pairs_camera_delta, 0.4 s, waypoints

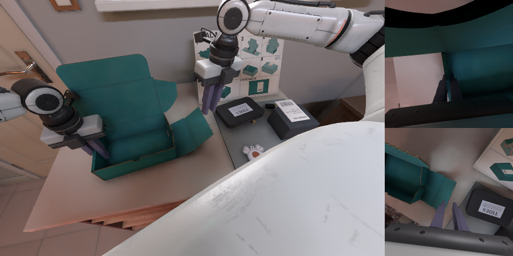R 56 -66 486, -10 65 76, 84 -36 42, 22. L -311 95 491, 0 61 79, 94 -26 20, 9. Base. Head -31 52. Camera 1333, 0 -62 -78

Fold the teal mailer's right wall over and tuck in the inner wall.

R: position x=+30 y=+16 z=+52 rotation rx=-2.3 ry=+7.8 rz=+11.0 | L: position x=-2 y=+7 z=+9 rotation rx=-0.8 ry=+0.0 rz=-0.3 grip=-9 | base forward=+0 left=+0 turn_left=+0.0
